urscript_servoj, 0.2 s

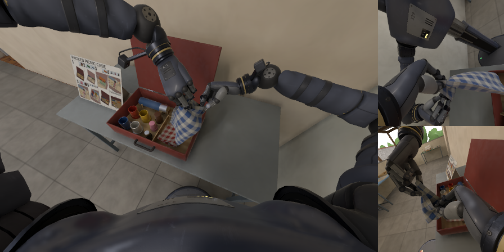R joints 74 60 -81 113 132 -43 5, 415 -72 373, -54 62 -58, 74 67 3, 0, tips 17 43 124, 25 50 126, 6 47 125, -10 43 56, -22 42 51. L joints 124 22 -123 99 -9 69 43, 390 -10 423, 3 -46 -89, 99 16 -5, 0, tips 12 -41 124, 24 -46 124, 7 -53 126, -10 -43 56, -22 -42 51. Torso joints 830. Base. Head -3 58. Camera 119 -3 727, 53 -3 -85, -5 -100 0
servoj([1.2880, 1.0550, -1.4162, 1.9809, 2.3057, -0.7454, 0.0812]) # right
rq_move(255) # right
set_thumb([0.017, 0.043, 0.124]) # right
set_index([0.025, 0.050, 0.126]) # right
set_middle([0.006, 0.047, 0.125]) # right
set_ring([-0.010, 0.043, 0.056]) # right
set_little([-0.022, 0.042, 0.051]) # right
servoj([2.1704, 0.3817, -2.1502, 1.7204, -0.1527, 1.1956, 0.7474]) # left
rq_move(255) # left
set_thumb([0.012, -0.041, 0.124]) # left
set_index([0.024, -0.046, 0.124]) # left
set_middle([0.007, -0.053, 0.126]) # left
set_ring([-0.010, -0.043, 0.056]) # left
set_little([-0.022, -0.042, 0.051]) # left
set_torso([0.830])
set_base([0.000, 0.000, 0.0000])
set_head([-0.0526, 1.0134])

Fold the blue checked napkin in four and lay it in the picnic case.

servoj([1.3678, 0.9853, -1.4606, 1.9377, 2.2454, -0.7463, 0.1135]) # right
rq_move(254) # right
set_thumb([0.020, 0.077, 0.106]) # right
set_index([0.018, 0.031, 0.117]) # right
set_middle([0.004, 0.031, 0.115]) # right
set_ring([-0.010, 0.043, 0.055]) # right
set_little([-0.021, 0.041, 0.051]) # right
servoj([2.2155, 0.4270, -2.2074, 1.7651, -0.1269, 1.1186, 0.8227]) # left
set_thumb([0.020, -0.077, 0.105]) # left
set_index([0.018, -0.031, 0.116]) # left
set_middle([0.004, -0.033, 0.115]) # left
set_ring([-0.010, -0.042, 0.056]) # left
set_little([-0.021, -0.041, 0.052]) # left
set_head([-0.0525, 1.0108])
